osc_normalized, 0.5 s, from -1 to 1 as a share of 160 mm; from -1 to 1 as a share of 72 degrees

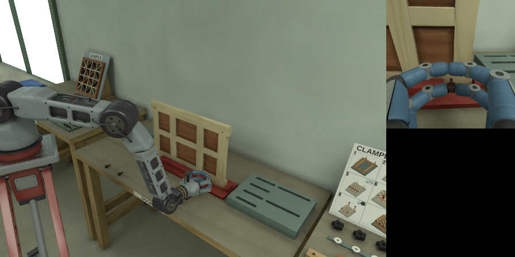R -93 -693 93, 35 -94 -5, -94 -35 4, 0, tips 19 -9 128, 18 3 127, -18 13 130, -18 -12 130. Base. Camera -993 -146 872, 79 -42 -45, -46 -89 1

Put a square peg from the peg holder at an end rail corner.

[-0.062, -0.241, -0.168, -0.019, -0.033, 0.032, 1.00, 0.001, -0.058, 0.038, 0.000, 0.077, 0.058, 0.000, 0.081, 0.052, 0.000, -0.079, 0.052, 0.000, 0.000, 0.000]
